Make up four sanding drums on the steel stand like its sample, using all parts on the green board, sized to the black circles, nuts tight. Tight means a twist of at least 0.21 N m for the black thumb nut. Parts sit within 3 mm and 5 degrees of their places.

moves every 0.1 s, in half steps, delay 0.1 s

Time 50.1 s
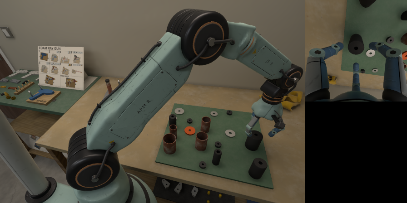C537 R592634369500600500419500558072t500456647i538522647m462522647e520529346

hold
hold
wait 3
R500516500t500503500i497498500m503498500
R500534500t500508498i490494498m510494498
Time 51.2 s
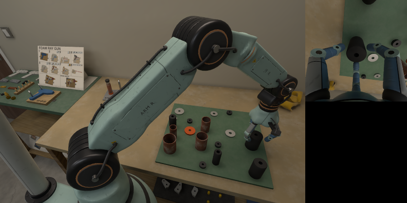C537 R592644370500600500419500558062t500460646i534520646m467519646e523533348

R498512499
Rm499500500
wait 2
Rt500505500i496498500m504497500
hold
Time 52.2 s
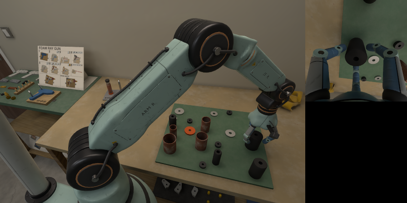C537 R592646370500600500419500558056t500465646i532518646m469518646e524534348

Rt500505500i496498500m504498500
Rt500499500i496498500m504498500
Rt500504499i495497499m505497499
Rt500513495i485491494m515491494
Rt500521492i476486489m524486489
Rt500523490i473485486m526485486
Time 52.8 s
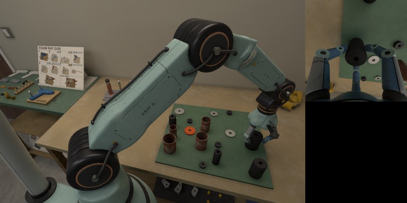C537 R592646370500600500419500558047t500469647i528516647m473515647e524534348

R500498500t500522491i474485487
R500494500
R500486500t500521492
R500478500
R500464500
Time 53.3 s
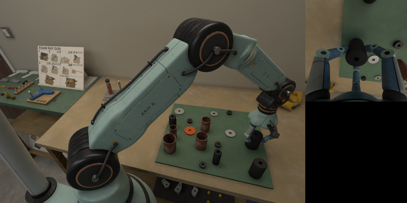C537 R592645370500600500419500558044t500470646i527516646m474515646e523534348

R500444500
R495424504
R487410513
R472418534
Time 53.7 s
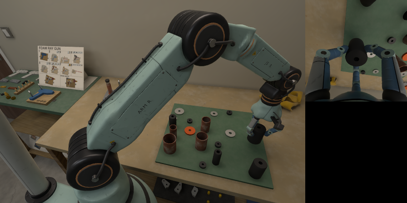C537 R592633370500600500419500558044t500470646i527516646m474515646e519528347

R452448560
R437474576
R433488583
R430492584
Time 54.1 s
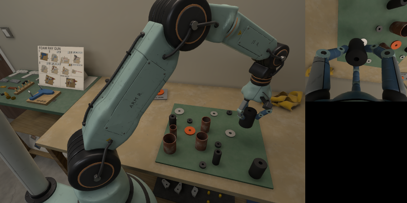C537 R582621381500600500419500558044t500470646i527516646m474515646e510521350

R430494584
R430494584
R430494584
R430492584
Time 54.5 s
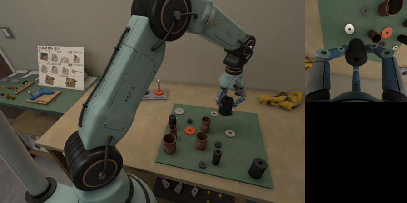C537 R566620399500600499419501558044t500470646i527516646m474515646e501518357

R430492584
R430494584
R432494585
R433494583
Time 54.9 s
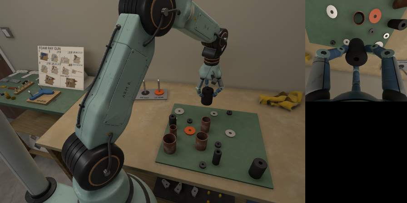C537 R551618418500600499419501558044t500470646i527516646m474515646e494517363

R430492584
R431492582502500501500
R430492584
R430494584
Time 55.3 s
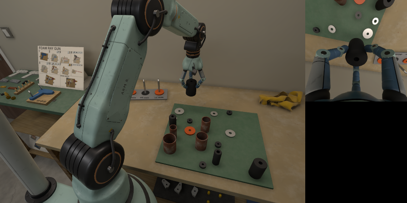C537 R535617436500600499419501558044t500470646i527516646m474515646e488520371

R431494582
R431494582
R430494584
R430494584
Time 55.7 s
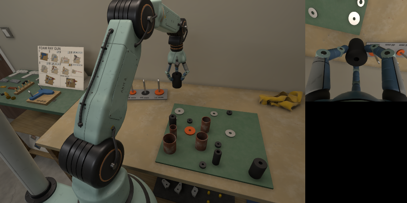C537 R519615454500600499419501558044t500470646i527516646m474515646e483525380

R430494584
R435494580i475484487m525485487
R443494571
R454496556
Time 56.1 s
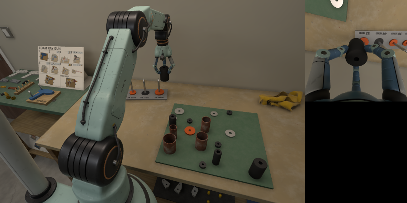C537 R504614472500600499419501558044t500470646i527515646m474515646e478535391

R467498538
R482498522
hold
hold
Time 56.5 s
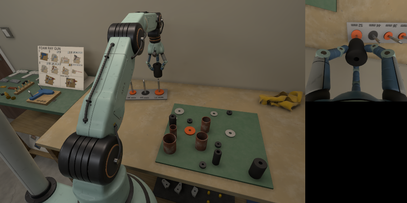C537 R496614481500600499419500558044t500470646i527515646m474515646e475544397

hold
hold
hold
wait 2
R500514500
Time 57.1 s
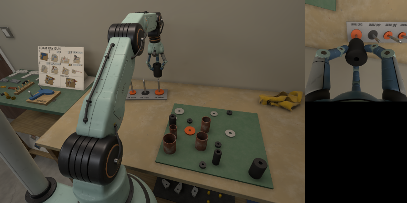C537 R496614481500600500419500558044t500470646i527515646m474515646e475543397

R500528500
R500528500
R500518500
R500516500
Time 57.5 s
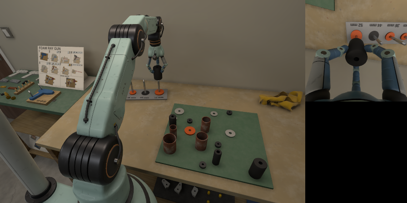C537 R496619481500600500419500558044t500470646i527515646m474515646e475544397

R500518500t500520492m524484487
R500522500
R500526500
R500540500
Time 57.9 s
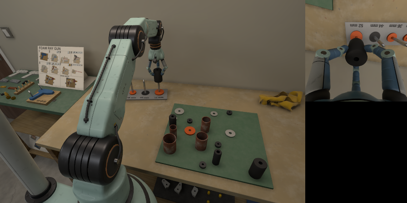C537 R496624481500600500419500558044t500470646i527515646m474515646e475545398

R500556500
R502568501
R500570500
R500554500
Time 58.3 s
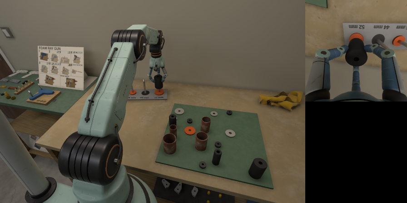C537 R496637481500600499419500558044t500470646i527515646m474515646e476549400

R500532500
R500520500
R500512500
hold
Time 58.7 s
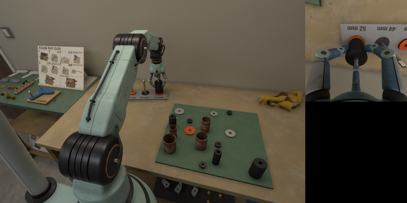C537 R496644481500600500419500558044t500470646i527515646m474515646e476553401

hold
Rt500511497i487491495m513492495
Rt500501500i500500501m501500500
R500500500t500498500i502501500m498501500
R500496500t500496500i503502500m497502500
R500488500t500493500i506503500m494504500
R500476500t500492500i506504500m493504500
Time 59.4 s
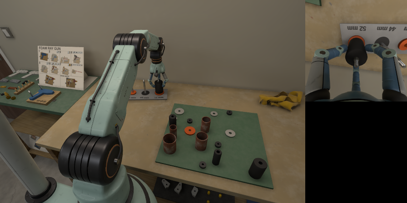C537 R496643481500600500419500558051t500467646i530517646m471517646e476553401

R500458500t500495500i504503500m495503500
R500442496i502501500
R504432474
R508434449
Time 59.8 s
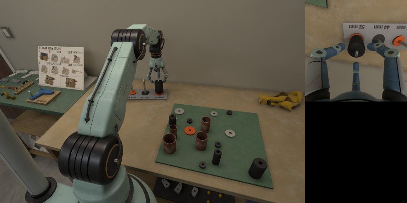C537 R496633480500600500419500558063t500460646i534520646m466520646e476549400

R513462421
R517494403
R519508397
R517512396
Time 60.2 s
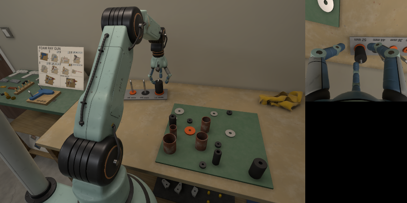C537 R500627462500600500419500558063t500460646i534520646m465520646e476530388

R517512396
R518512394
R518514394
R517514396
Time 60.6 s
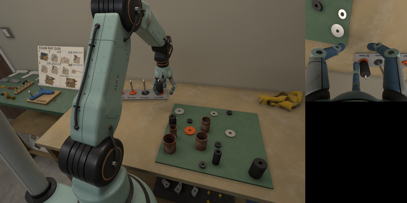C537 R504630439500600501419500558063t500460646i534520646m465520646e476518375

R518512398
R519512397
R516512404
R512510418
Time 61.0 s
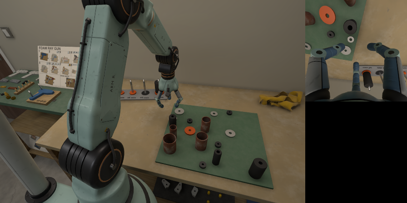C537 R508632416500600501419500558063t500460646i534520646m465520646e477510363

R509508442
R506506464
R503502483
hold
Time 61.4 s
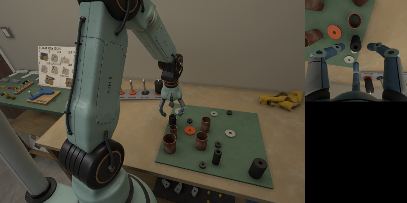C537 R510634405500600500419500558063t500460646i534520646m465520646e477507357

hold
hold
R500500500
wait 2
R500518500t500505500i496498500m504498500
R501536498
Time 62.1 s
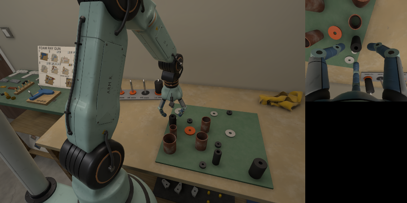C537 R510634405500600500419500558063t500460646i534520646m465520646e477507357

R503546499i496498500m504498500
R500546500t500501500i499500500m501499500
R500538500t500506499i492496498m507496498
R500526500t500502500i498499500m502498500
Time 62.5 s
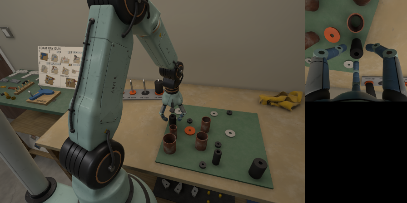C537 R511643404500600500419500558055t500465646i531518646m469518646e480510362

R500514500t500506499i492495498m508495498
Rt500499501i502501501m499501501
Ri502501501
hold
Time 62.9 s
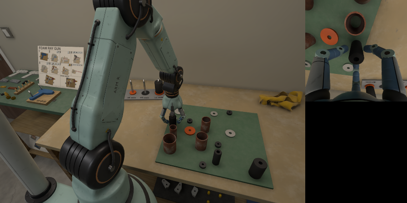C537 R511646405500600500419500558043t500470646i525515645m475514645e482512364

Rt500505500i497498501m503498501
hold
Rt500506500i495497500
Rt500505500i495497500m505497500
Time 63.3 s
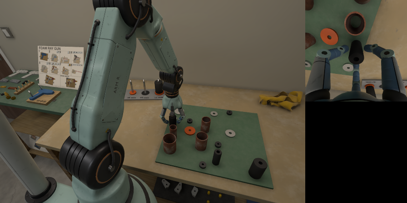C537 R511646405500600500419500558043t500472647i526515647m474515647e482512364

Rt500505500i495497500m505497500
Rt500505500i495497500m505497500
Rt500500499i499500500m505497500
R500500500t500505498i493496497m505497498
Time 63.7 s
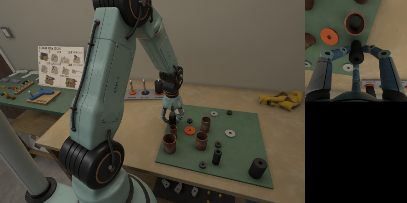C537 R511646405500600500419500558033t500476647i522513648m479512647e482512364

Rt500513494i483490491m515491492
Rt500517493i478487488m519489489
Ri480488489
R500496500
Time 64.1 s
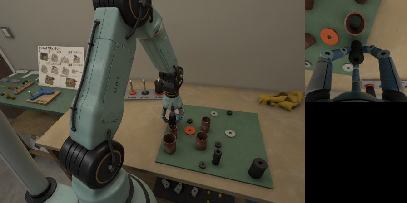C537 R511646405500600500419500558030t500477646i520512646m481511646e482512364

R500490500
R500482500
R500472500
R500454500
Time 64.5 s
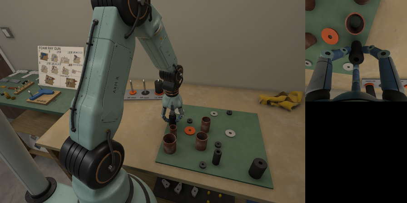C537 R511644404500600500419500558029t500478646i520512646m481511646e481511363

R499436502t500518492i478487488m520489489
R493418507t500520491i476485486m523488487
R485410521t500521490i474484484m525486485
R465432549i474483484
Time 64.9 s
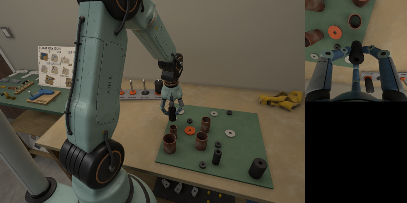C537 R510631405500600500419500558029t500478646i520512646m481511646e475505355

R447462575
R441482588
R439488592
R439492589
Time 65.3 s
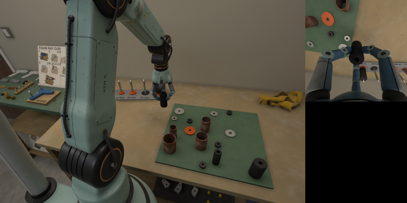C537 R500620420501600499419501558028t500478646i520512646m482511646e470505357

R437492588
R438492591
R438492591
R439492589
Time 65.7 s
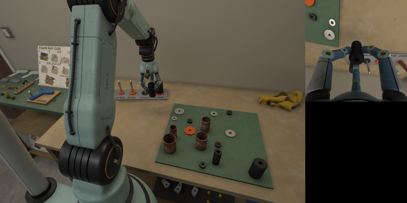C537 R486618439501600499419501558028t500478646i520512646m482511646e467510368

R438492591
R438492591
R438492591
R438492591
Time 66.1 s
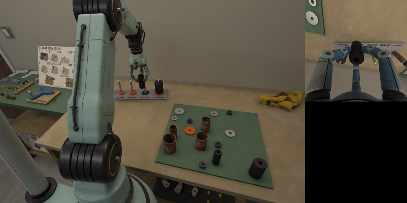C537 R472616459500600499419501558028t500478646i520512646m482511646e463519380

R440492587
R445492579
R453494570
R463496553
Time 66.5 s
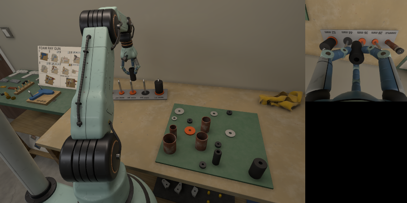C537 R458614477500600499419501558028t500478646i520512646m482511646e457533393

R477498533
R491498515
hold
R500498500502500501500
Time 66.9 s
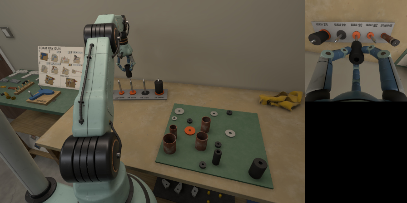C537 R452614485500600499419501558028t500478646i520512646m482511646e454542399

hold
hold
hold
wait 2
R501516498
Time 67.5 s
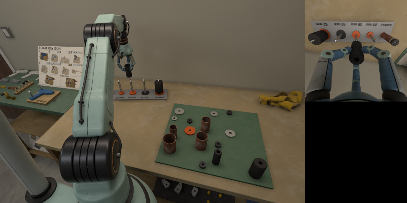C537 R452614485500600500419500558028t500478646i520512646m482511646e454542399

R502530497
R503526499
R502518501
R500518500
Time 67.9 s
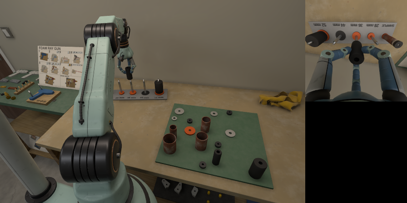C537 R453618485500600500419500558028t500478646i520512646m482511646e454542399

R498520499
R500522500
R500528500
R500542500
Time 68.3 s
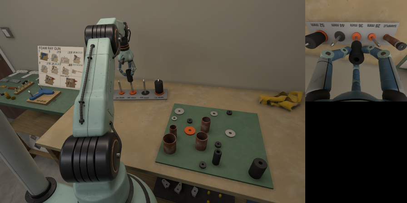C537 R453623485500600500419500558028t500478646i520511646m482511646e455543400

R500558500
R500568500
R500570500
R500554500
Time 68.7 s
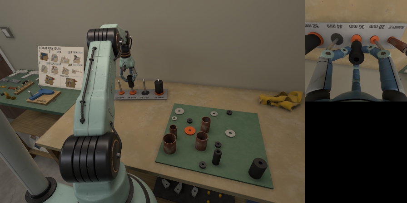C537 R453635485500600500419500558029t500478646i521511646m481511646e455547402

R501536498
R501520498
R500512500
hold
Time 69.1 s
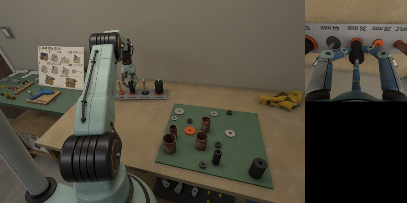C537 R453643485500600500419500558029t500478646i521512647m481511646e455551404

hold
Rt500516493i480487489m519488489
R501500498t500506498i493495497m507496497
R501498498t500499500i501500500m499500500
R500496500t500497500i503501500m498501500
